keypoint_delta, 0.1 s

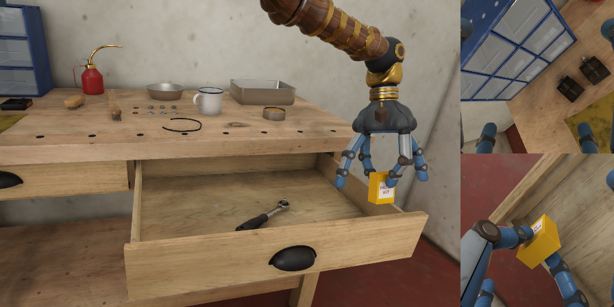R 380 303 594, 9 93 -35, -23 36 90, 23, tips 0 -20 178, 115 0 177, 0 22 178, -116 0 177. L -720 -12 842, -18 66 73, 97 0 23, 195, tips 0 110 179, 110 0 179, 0 -110 179, -110 0 179. Camera 452, 3 41 91, 100 -7 0

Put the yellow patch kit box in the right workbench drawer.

R501504500496505513503494486t500509495i501500500m500486493r500500500 L500500500i500500500
